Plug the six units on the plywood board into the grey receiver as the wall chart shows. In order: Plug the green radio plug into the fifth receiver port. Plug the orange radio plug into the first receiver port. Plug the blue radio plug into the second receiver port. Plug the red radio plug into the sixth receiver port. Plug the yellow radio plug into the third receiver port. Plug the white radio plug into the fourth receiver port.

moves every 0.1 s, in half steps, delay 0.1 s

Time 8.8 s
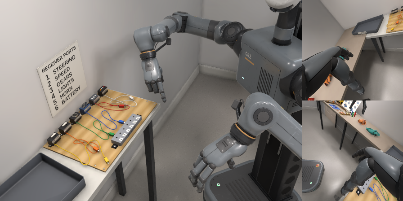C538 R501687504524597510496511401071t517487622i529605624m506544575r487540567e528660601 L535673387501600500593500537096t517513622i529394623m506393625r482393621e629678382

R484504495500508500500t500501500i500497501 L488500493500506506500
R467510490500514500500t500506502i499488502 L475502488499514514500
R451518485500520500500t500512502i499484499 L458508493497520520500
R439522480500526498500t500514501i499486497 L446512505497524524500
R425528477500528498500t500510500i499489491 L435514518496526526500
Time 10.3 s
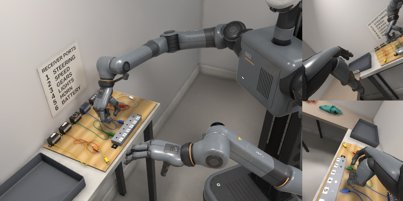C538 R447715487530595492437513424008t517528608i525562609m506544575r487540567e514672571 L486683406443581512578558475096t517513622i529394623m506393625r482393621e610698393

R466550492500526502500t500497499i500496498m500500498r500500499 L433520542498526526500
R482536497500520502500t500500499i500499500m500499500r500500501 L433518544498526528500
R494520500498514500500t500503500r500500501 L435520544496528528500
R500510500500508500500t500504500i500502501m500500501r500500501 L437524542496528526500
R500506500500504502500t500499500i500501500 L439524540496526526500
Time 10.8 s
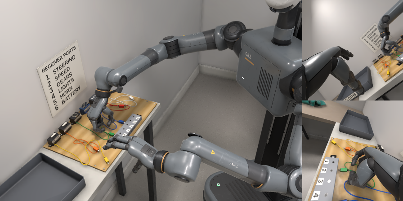C538 R443723486528595487425513435006t517529607i525561609m506543575r487540567e514676569 L467688418430566527553573457096t517513622i529394623m506393625r482393621e596700400

Rt500502499i500498499m500500499r500500499 L448524535496526528500
R500502500500502500500t500501500i500501500m500500501 L462522526496526526500
Rt500501500i500499500m500501500 L479516517499520520500
Rt500503499i500498499m500500499r500500498 L492510507499512514500
Rt501505498i500495497m500500497r500500497 L498506502500506508500
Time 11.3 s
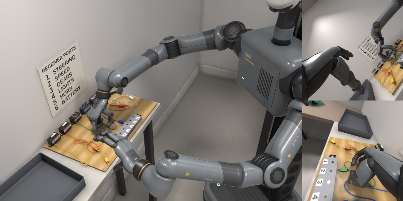C538 R442724486527595487424513436005t517530607i525560608m506544575r487540566e514676569 L458693425425552541528581448096t517513622i529394623m506393625r482393621e583700410

Rt500501501i500501501m500499500r500500501 L500504502500504504500
R500498500m500500501
Ri500504502m500500502
hold
hold
R502512498
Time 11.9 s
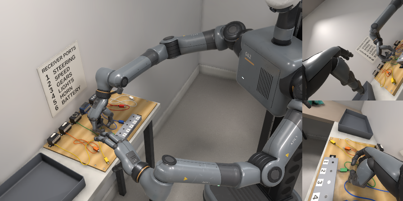C538 R443723486527595487424513436004t517531608i525561609m506544575r487540567e514676569 L458694425425551542525581447096t517513622i529394623m506393625r482393621e582700411

R504526494
R506526494500502500500
R506516496
R506510498
R502506500
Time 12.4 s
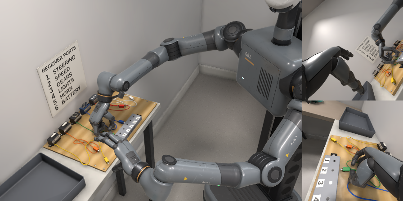C538 R444728484527595486423513437005t517531608i525561609m506544575r487540567e515678569 L458694425425551542525581447096t517513622i529394623m506393625r482393621e582700411

hold
hold
hold
hold
R502502500
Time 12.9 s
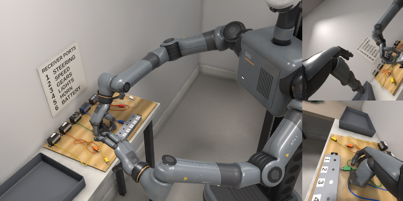C538 R444729484527595486423513437005t517531608i525561609m506544575r487540567e515678569 L458694425425551542525581447096t517513622i529394623m506393625r482393621e582700411

R500504500
hold
R500500500
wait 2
R500502500
R500504500
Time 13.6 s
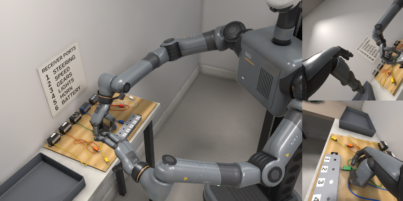C538 R444730484527595486423513437005t517531608i525561609m506544575r487540567e515679569 L458694425425551542525581447096t517513622i529394623m506393625r482393621e582700411

hold
hold
Rt500506499i500495500
hold
Rt500506500
Ri500495500
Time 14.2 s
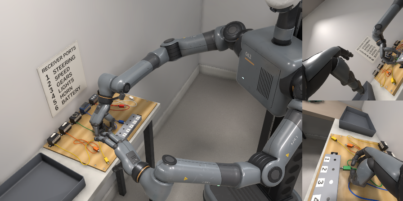C538 R444730484527595486423513437000t517536607i525558609m506544575r487540567e515679569 L458694425425551542525581447096t517513622i529394623m506393625r482393621e582700411

Rt500502500i500495500
Rt500503500
Rt500503500i500495500
Rt500504500i500495499
Rt500504500i500495499
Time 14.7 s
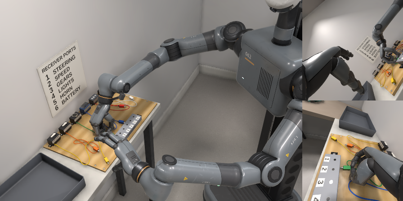C538 R444730484527595486423513437000t517539608i524553610m506544575r487540567e515679569 L458694425425551542525581447096t517513622i529394623m506393625r482393621e582700411

Rt500500499i500498499
Rt500503498i499496497m500500499r500500499
Rt501506497i500493496m500500497r500500497
Rt501508497i500493496
Rm500500497r500500497
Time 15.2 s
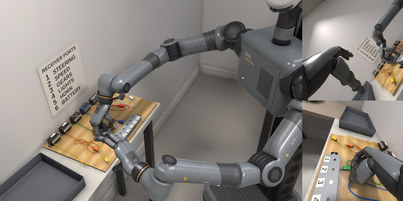C538 R444730484527595486423513437000t518539608i524552609m506544573r487540565e515679569 L458694425425551542525581447096t517513622i529394623m506393625r482393621e582700411

R500500500m500500497r500500497
R500494500m500500497r500500497
R498480502504500504500m500500497r500500497
R494460504509502515500t500505497i499494496m500500497r500500497
R496454502513504523500t500503498i500496498m500500497
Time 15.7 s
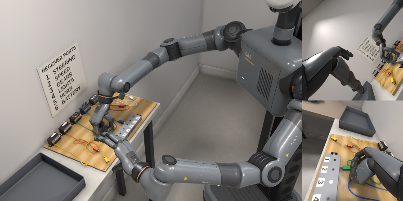C538 R443727485525596488423512437000t518540608i524552610m506544569r487540561e515677570 L458694425425551542525581447096t517513622i529394623m506393625r482393621e582700411

R500460500516504525500r500501499
R500472500513504519500
R500486500505502510500
Rm500500501
Rr500500501
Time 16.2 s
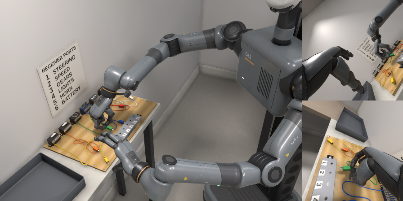C538 R442719485508600497420505441000t518539608i524552610m506544566r487541559e515674572 L458694425425551542525581447096t517513622i529394623m506393625r482393621e582700411

hold
hold
hold
hold
R502494500506502506500
R502486500511502515500e500488506
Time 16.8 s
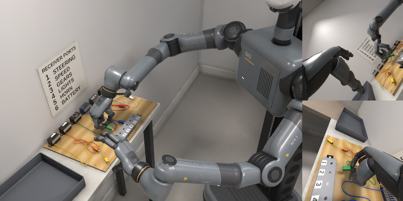C538 R442719486508600498420505441000t518539608i524552610m506544567r487541560e515674572 L458694425425551542525581447096t517513622i529394623m506393625r482393621e582700411

R504478500515504523500e500486508
R510474503518504527500
R516470507518504529500
R517468509518506531500t500504498i499495497
R523472509518506529500t500505498m500500499r500500499
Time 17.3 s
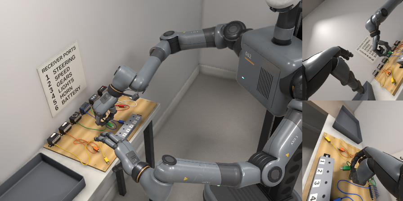C538 R444712487484598513417494444000t518539608i524552610m506544567r487541560e515672575 L458694425425551542525581447096t517513622i529394623m506393625r482393621e582700411

R525474512520506529500t500506497i499494496m500501498r500501498
R529478514520504529500
R531482514518504529500t501507497i500493496m500501498r500501498
R531484516518506529500t501507496m500500498r500501498
R531486516520506529500
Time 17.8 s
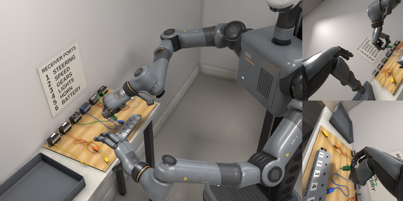C538 R451705491459586530418480446000t518539608i524552610m506545565r487542558e516671578 L458694425425551542525581447096t517513622i529394623m506393625r482393621e582700411

R533490516520506529500m500500499
R535494516520506529500e498500496
R535496516518506529500
R533498516518506529500
R535504516520506529500
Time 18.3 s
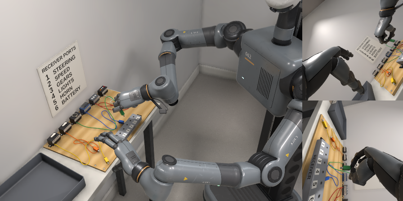C538 R459702496440564547423467446000t518539608i524552610m506545564r486543557e516673577 L458694425425551542525581447096t517513622i529394623m506393625r482393621e582700411

R533508516520506529500
R525512512518504529500
R515516509518504527500
R508514504515506521500t500506497
R504508500509504515500t500505497i499494496
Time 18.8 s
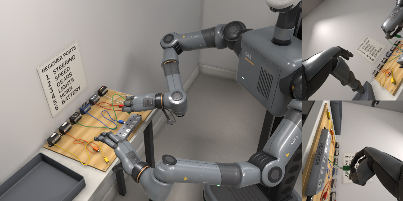C538 R466704500428537559430457442000t518539608i524552610m506545564r486543557e516677573 L458694425425551542525581447096t517513622i529394623m506393625r482393621e582700411

R502504500505502508500t500505498i500495497
R500502500504500504500t500503499i500496498m500500501r500499501
Rm500500502r500499502
Rt500504498m500499503
Rr500499502
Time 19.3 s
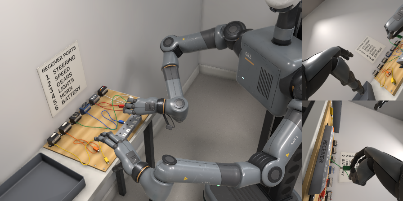C538 R466705500427531561432455442000t518539608i524552610m506545565r487542558e516677572 L458694425425551542525581447096t517513622i529394623m506393625r482393621e582700411

hold
Rm500500501
Rr500500501
hold
R502506500504500504500e498498496
R504516500508500506500e497500488
R506528500510500507500
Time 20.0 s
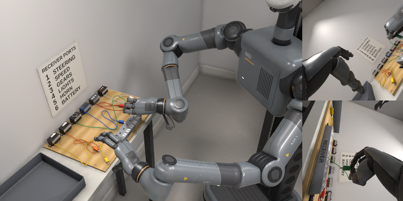C538 R466706500426528561433455441000t518539608i524552610m506544567r487541560e515677571 L458694425425551542525581447096t517513622i529394623m506393625r482393621e582700411

R504538500508500504500
R502532500504500502500
R500520500
R500512500
R502510500
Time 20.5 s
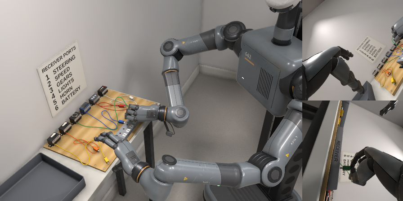C538 R467713500426523563434456439000t518539608i524552610m506544567r487541560e516681569 L458694425425551542525581447096t517513622i529394623m506393625r482393621e582700410

R500506500
R500504500
hold
Rt500505498i499495497
Rt500505497m500500499r500500499
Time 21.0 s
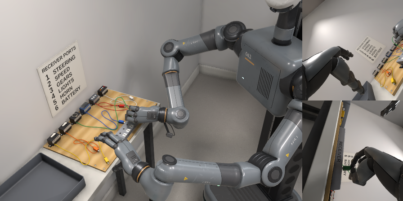C538 R467714500426523563435456439000t518539608i524552610m506544567r487542560e516681569 L458694425425551542525581447096t517513622i529394623m506393625r482393621e582700410

Rt500506497i499494496m500501498r500501498
Rm500500497
Rt501507496i500493495m500501498r500501498
Rm500500498
R500504500
R500506500r500500499
R500514502
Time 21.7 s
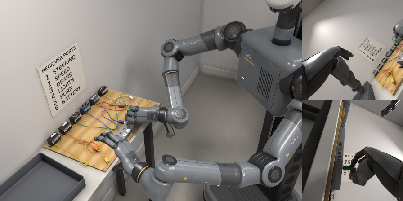C538 R467714499426523563435456439000t518539608i524552609m506545564r486543557e516681569 L458694425425551542525581447096t517513622i529394623m506393625r482393621e582700410

R500520504
R500524504
R498524504502500498500
hold
hold
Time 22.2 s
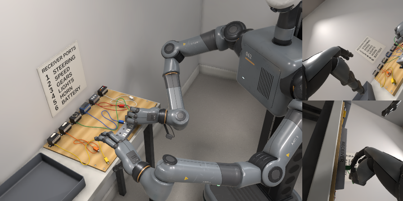C538 R467716500425523563435455439000t518540607i524553609m506545563r486543557e516682569 L459693425425551542525581447096t517513622i529394623m506393625r482393621e582700411

R500510500
R500502498
R500500498
hold
hold
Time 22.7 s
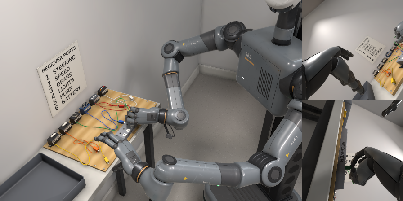C538 R467716500426523563434456439000t518540607i524553609m506545563r486543557e516682569 L458694425425551542525581447096t517513622i529394623m506393625r482393621e582700411

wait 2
R500498498t500505497i499494496m500500501r500500501
Rt500500499i500500498m500499505r500499504
Rt499494500i500506499m500499509r500500507
R502498500t500492501i501508500m500501508r500498509
Rt500492500i501508501m500500506
Rm500500504
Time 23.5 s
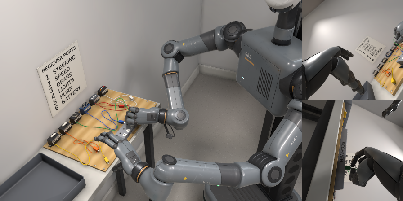C538 R467715499426523563435456439001t517534608i525559609m506544572r487541565e516682569 L458694425425551542525581447096t517513622i529394623m506393625r482393621e582700410

Rt500498500
hold
R500498500
R502496498t500501500
R508492493
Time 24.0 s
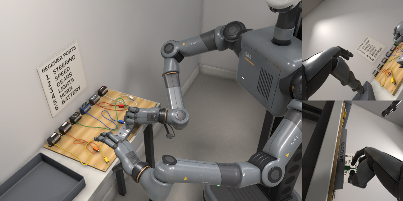C538 R467715499426523563434456439005t517531608i525561609m506544575r487540567e516682569 L458694425425551542525581447096t517513622i529394623m506393625r482393621e582700410

R517488485e497498486
R519482481496500496500e495492488
R517476485491500489500
R511468485485500481500
R507456478482500475500
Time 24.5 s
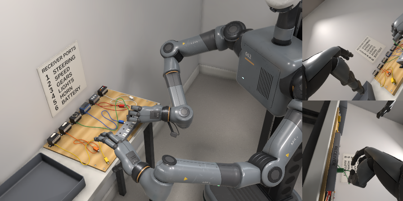C538 R471710495428533561431457441004t517532608i525562609m506544575r487540567e515680567 L458694425425551542525581447096t517513622i529394623m506393625r482393621e582700411

R498450468478500473500
R483448459476500472500
R465452452476498470500
R451464451476498470500e490480473
R443478452476498472500
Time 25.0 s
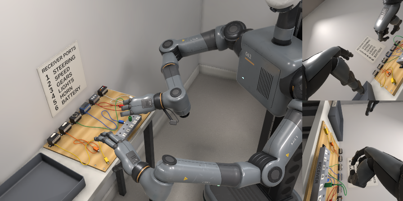C538 R465698484441563550421466450004t517532608i525562609m506544575r487540567e513677563 L458694425425551542525581447096t517513622i529394623m506393625r482393621e582700411

R437490454476498472500
R432504460476498470500
R430512464476498472500
R430522468476500472500
R432530470476500472500
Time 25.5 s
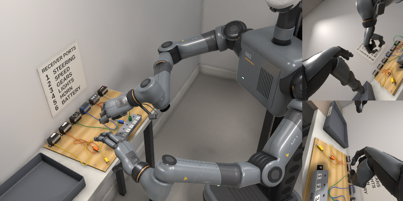C538 R447700472462586533413478456004t517532608i525562609m506544575r487540567e513676554 L458694425425551542525581447096t517513622i529394623m506393625r482393621e582700411

R435540476476498472500e500500472
R439548480474498472500e502502474
R445558487474500472500e504506474
R450566493476500472500
R460564498476498472500
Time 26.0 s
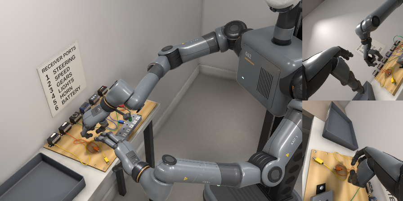C538 R433715466488599511409493458004t517532608i525562609m506544575r487540567e513677546 L458694425425551542525581447096t517513622i529394623m506393625r482393621e582700411

R472556502476498472500
R484544505479500477500
R492526505485500485500
R496514504491500491500
R498506502496500496500
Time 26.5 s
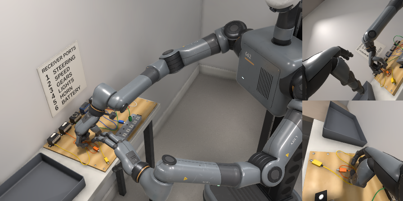C538 R429725466506600494410503458004t517532608i525562609m506544575r487540567e514678542 L458694425425551542525581447096t517513622i529394623m506393625r482393621e582700411

R500504502498500498500
hold
hold
hold
hold
R502506500493512492500
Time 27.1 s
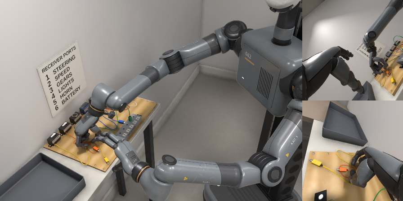C538 R429725466507599493410504457004t517532608i525562609m506544575r487540567e514678542 L458694425425551542525581447096t517513622i529394623m506393625r482393621e582700411

R502512502485522483500
R504516504481526481500
R504516504481526481500
R506514500489516489500
R506512496
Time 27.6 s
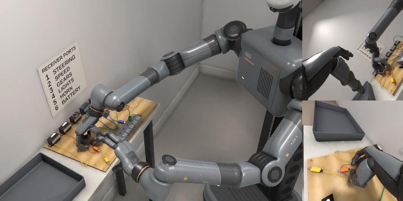C538 R430729466519595476404513475004t517532608i525562609m506544575r487540567e515681542 L458694425425551542525581447096t517513622i529394623m506393625r482393621e582700411

R504508496500500500500
R502508498
R502508498
Ri500500501
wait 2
R504504498t500504500i500496501
hold
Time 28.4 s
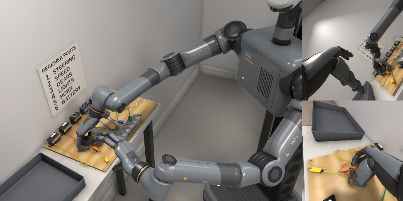C538 R430729466518595476404512476004t517532608i525561608m506544575r487540567e515682542 L458694425425551542525581447096t517513622i529394623m506393625r482393621e582700411

R502504498t500504500
Rt500503500i500502500
Rt500503500
Rt500503500
Rt500503500
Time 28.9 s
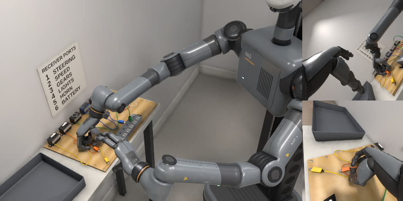C538 R431730466519595476404513476000t518537608i525559608m506544575r487540567e515682542 L458694425425551542525581447096t517513622i529394623m506393625r482393621e582700411

Rt500504500
Rt500504500
hold
Rt500504500
Rt500504500
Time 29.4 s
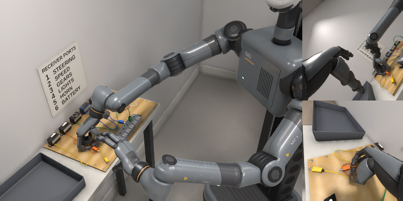C538 R431730466519595476404513475000t518542608i525560608m506544575r487540567e515682542 L458694425425551542525581447096t517513622i529394623m506393625r482393621e582700411

Rt500504500
R500500500t500501499i500498500m500500499
R496498504t500503497i499495498m500500497r500500497
R489494509t500504497i499493498
R481488517m500500497r500500497
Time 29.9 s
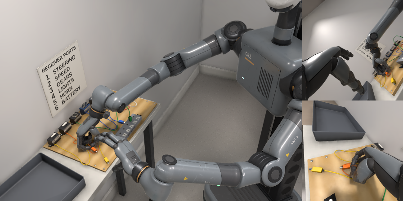C538 R430729466519595476404513475000t518545607i525558608m506544573r487540565e515681542 L458694425425551542525581447096t517513622i529394623m506393625r482393621e582700411

R472480524m500500497r500500497
R468472528507500508500t501504498m500500497r500500497
R470464526515498517500i500496498m500500497
R483462515521498521500t501505498m500500497r500500497
R496468506521498521500m500500497
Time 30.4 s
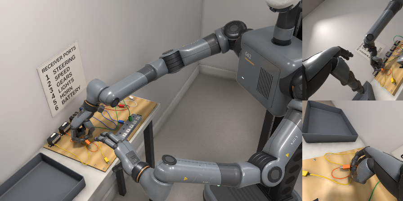C538 R423722473511598484403507475000t517545607i525557608m506544569r487540561e513677542 L458694425425551542525581447096t517513622i529394623m506393625r482393621e582700411

R500482500513498513500m500500497r500501497
R500494500m500500497
Rt501505497i500495498r500501498
Rm500501498r500501499
Rr500501499
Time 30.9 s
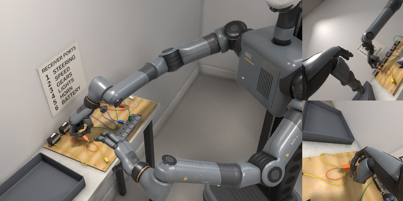C538 R422719473504600492403502475000t517545607i525557608m506544565r487542557e513676543 L458694425425551542525581447096t517513622i529394623m506393625r482393621e582700411

R502498500500500502500r500501499
R502492500507500508500
R502484500515500515500
R508474498521498519500e497492512
R516468499525498524500e495492516
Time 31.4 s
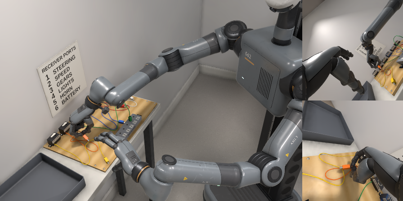C538 R422717473496600499403496475000t517545607i525557608m506545564r486543556e513676545 L458694425425551542525581447096t517513622i529394623m506393625r482393621e582700411

R524466499526496528500e495496520
R532468500528496528500
R538472500528498528500
R542478499526498528500
R544484499526498526500
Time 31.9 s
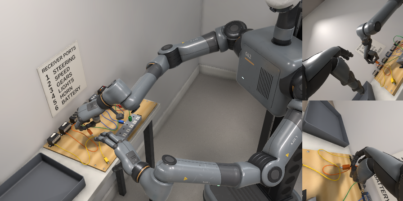C538 R429708474470592524408478469000t517545607i525557608m506545564r486543556e512676550 L458694425425551542525581447096t517513622i529394623m506393625r482393621e582700411

R546486499528498526500
R548490499528498526500
R548492499528498526500
R546496499528498528500
R548500499528496528500e500500498
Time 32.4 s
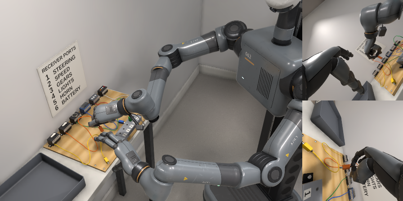C538 R442704474448573544416465459000t517545607i525557608m506545564r486543556e513677551 L458694425425551542525581447096t517513622i529394623m506393625r482393621e582700411

R548506499526496526500e500500494
R544508499526498526500e503504490
R536514498528498528500e503508484
R524518499526498526500e503508482
R512514501521500519500e503504486
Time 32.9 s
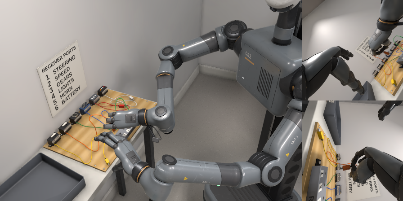C538 R453705474431543558428456446000t518546607i525556608m506545564r486543556e513678548 L458694425425551542525581447096t517513622i529394623m506393625r482393621e582700411

R506508500513500513500
R502504500507500508500
R500502500504500504500
hold
hold
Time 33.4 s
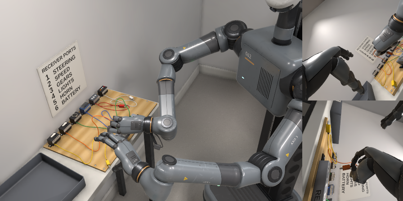C538 R454706474427531561432455442000t518546607i525556608m506545564r486543556e514679547 L458694425425551542525581447096t517513622i529394623m506393625r482393621e582700411

hold
hold
R502506506494500506500
R503512510487500511500
R501522510487500513500
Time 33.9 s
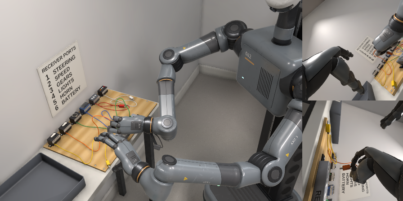C538 R454707475426531560434451443000t518546607i525556608m506545564r486543556e514680547 L458694425425551542525581447096t517513622i529394623m506393625r482393621e582700411

R502530508489500511500
R502526504494500506500
R500516502
R500512500
R502510500
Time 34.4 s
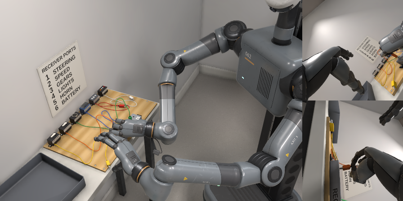C538 R454713476424530558437443447000t518546607i525556608m506545564r486543556e516684547 L458694425425551542525581447096t517513622i529394623m506393625r482393621e582700411

hold
R500504500
R498504500
hold
hold
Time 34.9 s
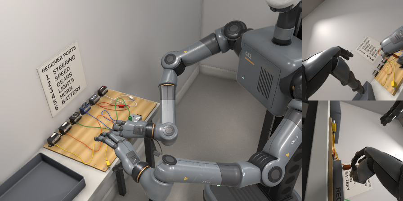C538 R454714476424530558437443447000t517546606i525556608m506545564r486543556e516684547 L458694425425551542525581447096t517513622i529394623m506393625r482393621e582700411

R500504502
R500508502500500500500
R500514502
R500520502
R498522502
